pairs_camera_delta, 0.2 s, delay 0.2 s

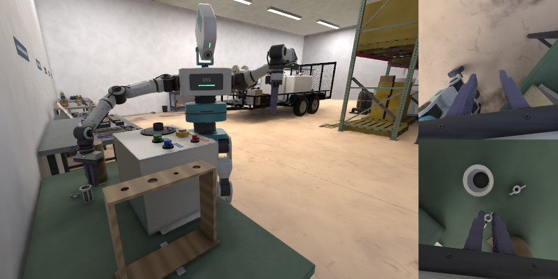R -575 218 961, 1 96 28, -97 -6 22, 16. L 310 -143 939, 2 96 28, -22 28 -94, 47. Base. Camera 522, -2 -96 -28

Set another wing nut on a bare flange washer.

R: position x=+10 y=-90 z=-30 rotation rx=-0.1 ry=-10.7 rz=-3.4 grip=-15 | L: position x=+0 y=+0 z=+0 rotation rx=+0.0 ry=+0.0 rz=+0.0 | base forward=+0 left=+0 turn_left=+0.0
